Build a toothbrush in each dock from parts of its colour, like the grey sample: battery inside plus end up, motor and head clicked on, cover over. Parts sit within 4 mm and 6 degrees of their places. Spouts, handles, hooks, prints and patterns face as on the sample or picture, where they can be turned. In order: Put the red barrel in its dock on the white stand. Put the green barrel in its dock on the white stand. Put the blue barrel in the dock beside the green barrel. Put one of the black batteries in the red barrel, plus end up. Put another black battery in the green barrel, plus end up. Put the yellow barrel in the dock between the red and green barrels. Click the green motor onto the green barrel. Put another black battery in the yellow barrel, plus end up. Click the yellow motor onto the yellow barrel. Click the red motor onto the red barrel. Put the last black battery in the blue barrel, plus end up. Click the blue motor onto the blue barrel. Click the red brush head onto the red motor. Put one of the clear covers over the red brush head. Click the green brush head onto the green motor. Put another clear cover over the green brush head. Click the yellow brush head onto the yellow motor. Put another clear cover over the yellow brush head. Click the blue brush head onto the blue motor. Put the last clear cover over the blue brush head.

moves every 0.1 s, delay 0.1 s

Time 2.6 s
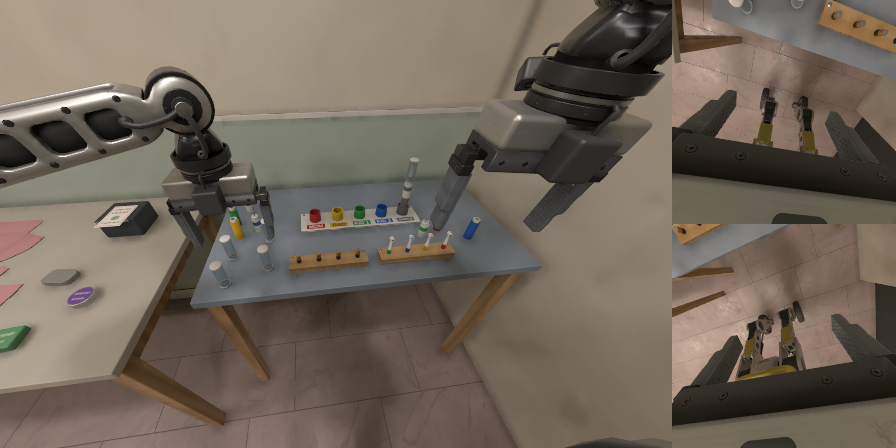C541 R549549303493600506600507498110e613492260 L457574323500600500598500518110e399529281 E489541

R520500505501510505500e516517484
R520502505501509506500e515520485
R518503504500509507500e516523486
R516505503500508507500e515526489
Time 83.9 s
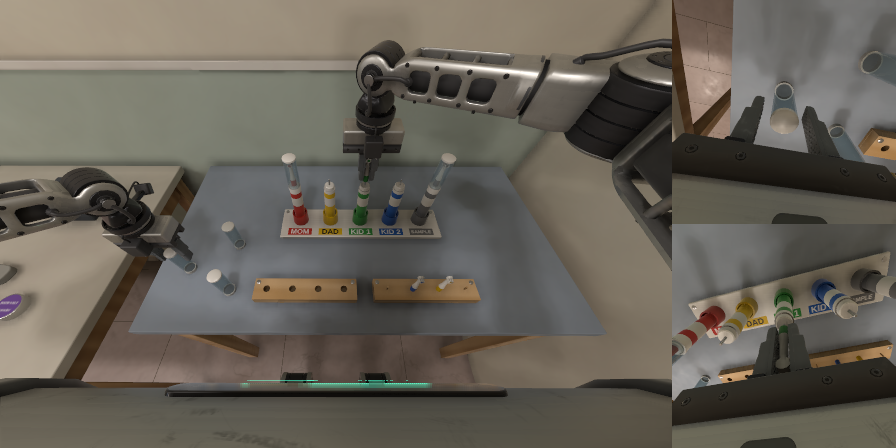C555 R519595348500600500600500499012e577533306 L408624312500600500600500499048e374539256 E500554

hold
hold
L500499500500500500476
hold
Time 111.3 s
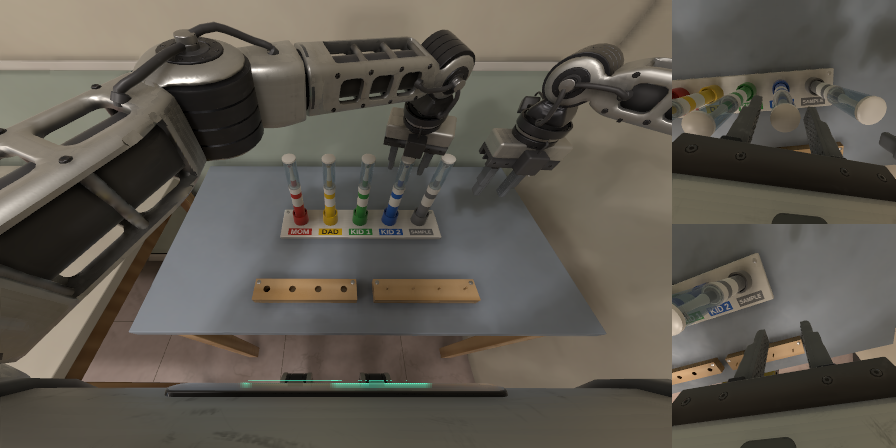C555 R581591332500600500600500492040e621530271 L539586346505598521595501470053e470529305 E500554

L477493464497496500500
L464498469497496500500
L454501481497496500500
L449502491496496501500
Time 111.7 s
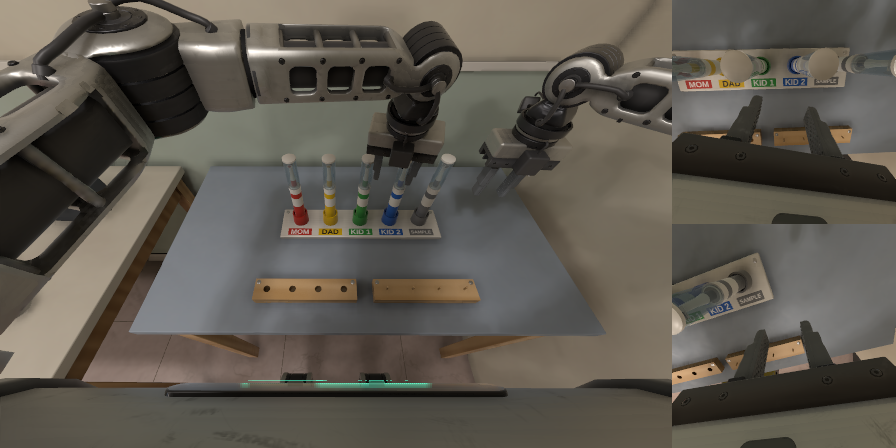C555 R581591332500600500600500492040e621530271 L524584334505598518597500476053e451526309 E500554

L448502497496496501500
L448502501496495501500
L448503502496495501500
L449503502496496501500
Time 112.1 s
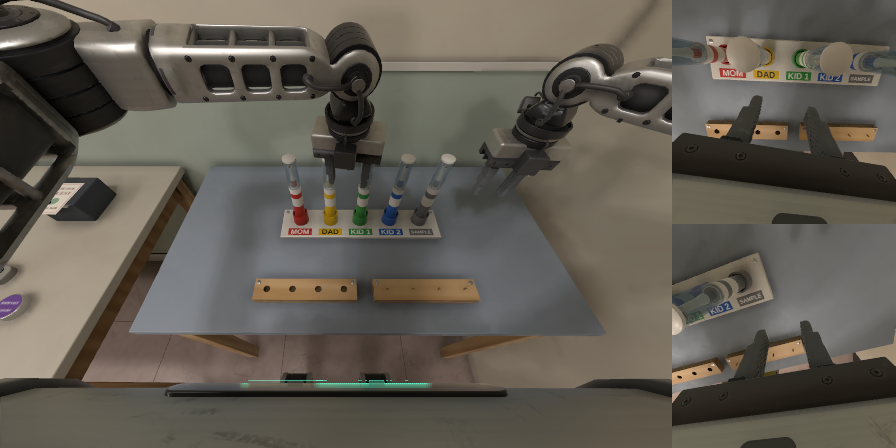C555 R581591332500600500600500492040e621530271 L501585334503599513599500483053e430527308 E500554

L449502502496496500500
L449501503497496500500
L449502504497496501500
L449502506496496501500
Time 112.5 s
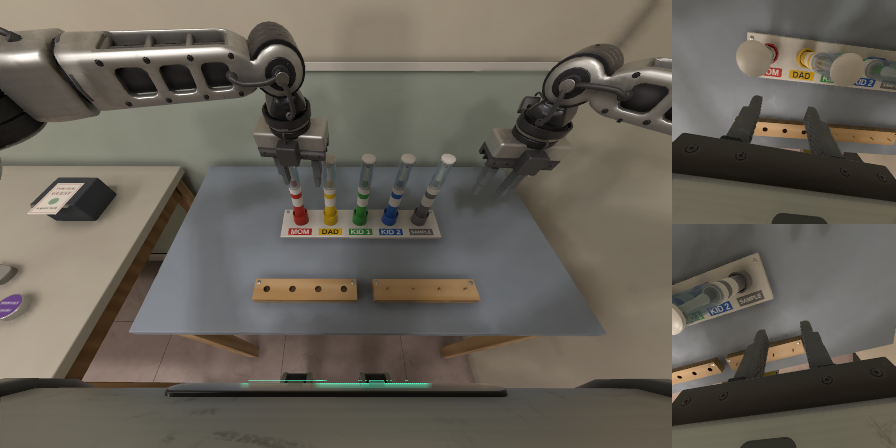C555 R581591332500600500600500492040e621530271 L479586336502600508599499489053e412528302 E500554

L450502509496496501500
L454503517497495501500
L459504524497495501500
L467505527497497501500
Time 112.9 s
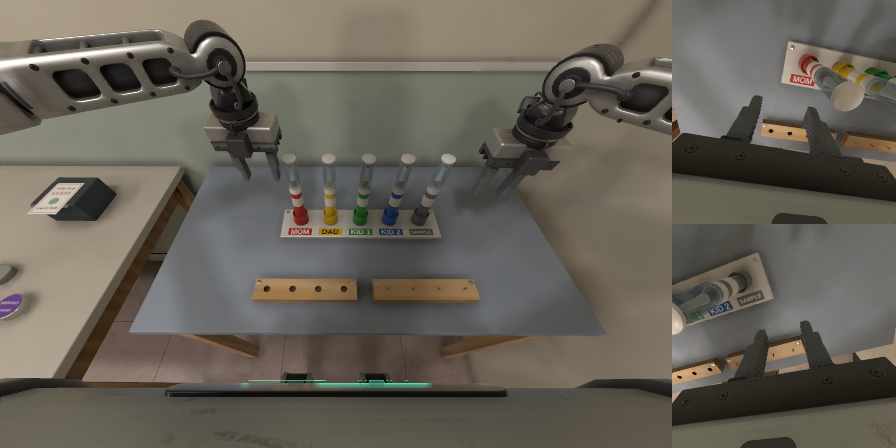C555 R581591332500600500600500492040e621530271 L458587343501600503600499496053e402529296 E500554

L477506524498497501500
L488508515
L495510507500499500500
L499506502500499500500
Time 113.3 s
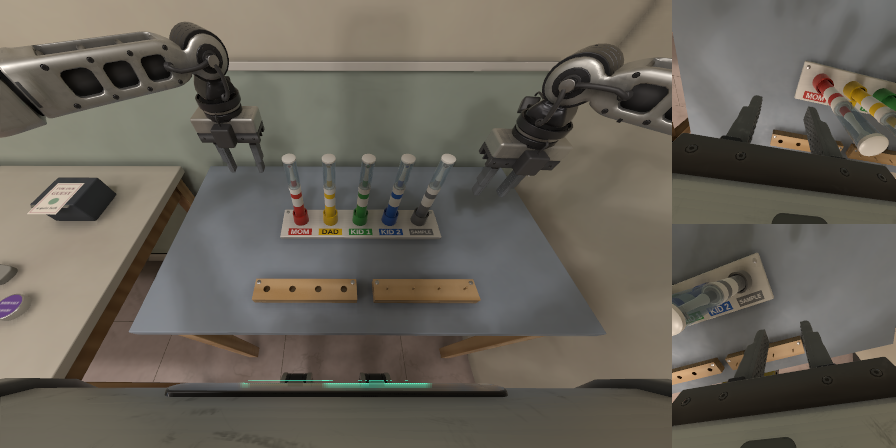C555 R581591332500600500600500492040e621530271 L451591350500600500600500499053e403531297 E500554

L500502500
hold
hold
hold
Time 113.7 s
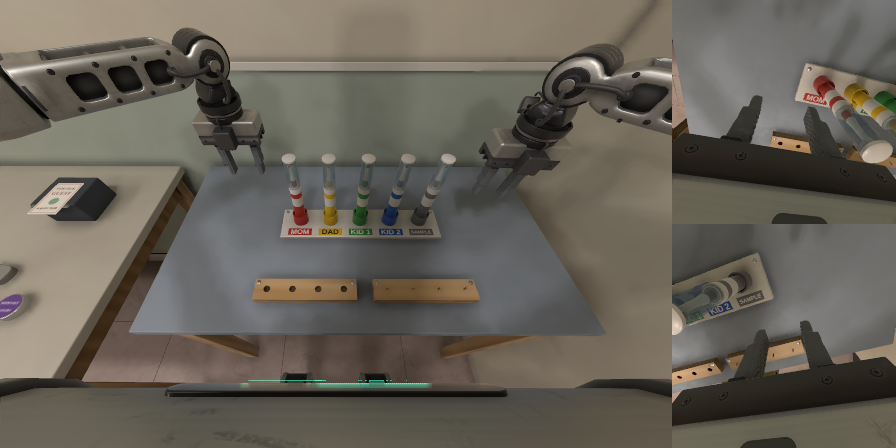C555 R581591332500600500600500492040e621530271 L451591350500600500600500499053e403531297 E500554

hold
hold
hold
hold
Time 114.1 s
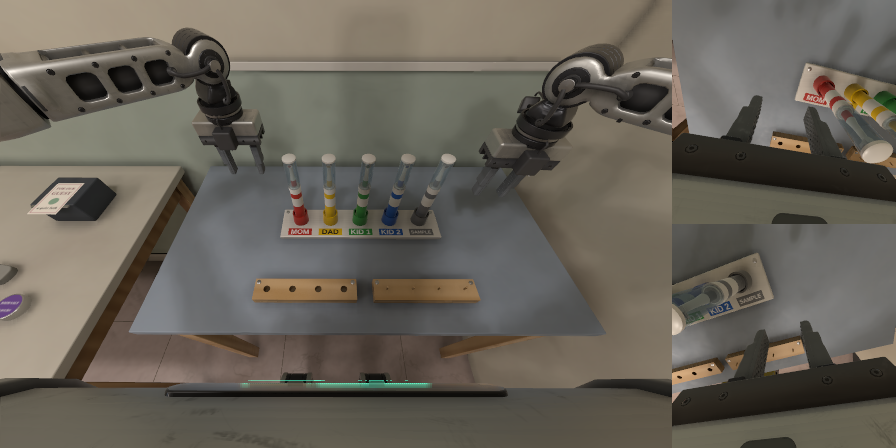C555 R581591332500600500600500492040e621530271 L451591350500600500600500499053e403531297 E500554

hold
hold
hold
hold
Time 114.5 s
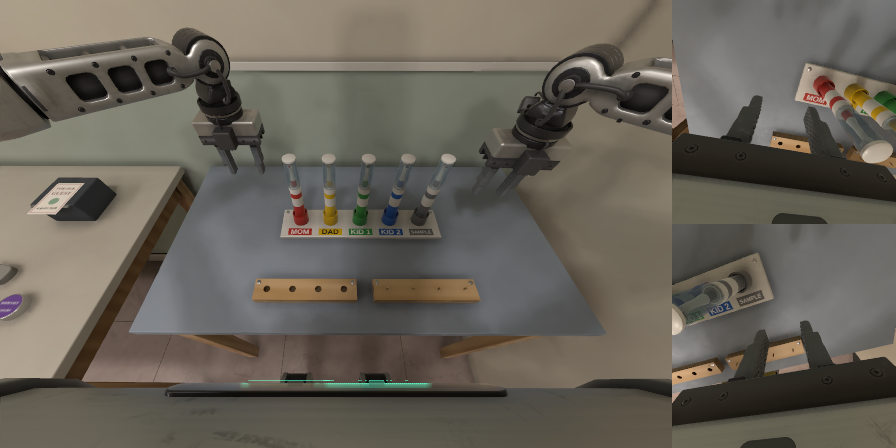C555 R581591332500600500600500492040e621530271 L451591350500600500600500499053e403531297 E500554

done
